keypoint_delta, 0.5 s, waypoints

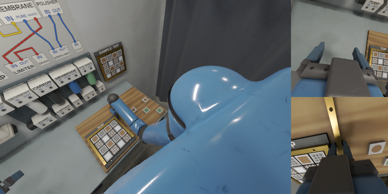R -214 782 440, 0 100 0, 69 0 72, 24. L -562 552 -5, -44 80 41, 68 0 74, 94. Base. Camera 820, 0 77 63, 100 0 0

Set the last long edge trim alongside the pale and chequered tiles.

R500499500517500518484500483 L500500500 B500500500
